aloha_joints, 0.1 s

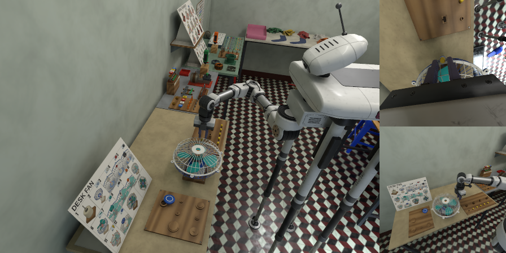R joints 76 94 -82 122 -83 94 -32, 635 -107 157, 0 -1 -100, -98 20 -1, 23. Torso joints 643. Base. Camera 732 970 1044, -1 -79 -61, -100 -2 5
[1.327, 1.649, -1.433, 2.121, -1.441, 1.649, -0.566, 0.21, 0.643, 0.000, 0.000, 0.000]

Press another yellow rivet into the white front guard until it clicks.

[1.391, 1.646, -1.410, 2.152, -1.428, 1.664, -0.684, 0.21, 0.643, 0.000, 0.000, 0.000]
